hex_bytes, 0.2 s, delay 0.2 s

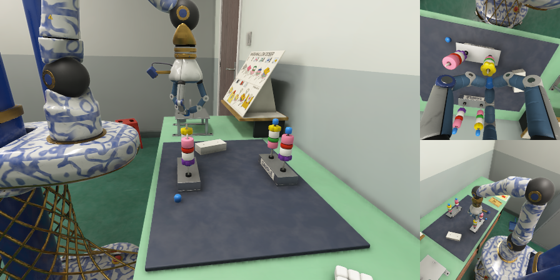R -64 159 651, 0 100 0, 21 0 98, 13, tips 0 -16 132, 12 7 132, -12 6 132. Base. Camera 353, 1 35 94, 100 -2 0

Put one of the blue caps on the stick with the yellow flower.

7F97E288F800800800FFF800800800800800800800800800800800800
